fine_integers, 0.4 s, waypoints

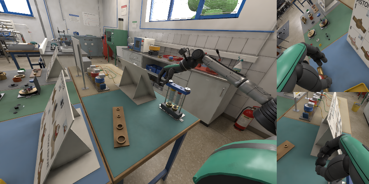R 512 -504 229, 8 42 -91, 99 -13 3, 17, tips 15 31 124, 23 63 125, 6 63 126, -10 42 56, -22 42 51. L 517 204 346, 0 -1 -100, -100 0 0, 37, tips 15 -21 124, 24 -73 126, 6 -73 125, -10 -40 66, -21 -39 59. Base. Head -36 21. Camera 145 -54 457, 69 -54 -48, -58 -81 9
51221,-50385,22861,-21189,-18807,-5030,1690,1486,3094,12420,2350,6261,12520,586,6309,12566,-992,4190,5603,-2167,4180,5062,51681,20400,34648,22173,-22162,69,3698,1518,-2072,12418,2392,-7282,12564,594,-7259,12541,-963,-3976,6599,-2148,-3925,5916,0,0,0,-6213,3731

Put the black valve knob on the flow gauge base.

42938,-62501,26350,-20825,-19145,-4873,203,1611,4449,12013,2251,5627,12382,558,5578,12283,-1005,4211,5593,-2111,4139,5084,51705,20409,34637,22179,-22164,62,3722,1513,-2005,12417,2372,-7229,12570,597,-7264,12537,-967,-3976,6604,-2131,-3934,5919,-5,23,4,-6206,3730
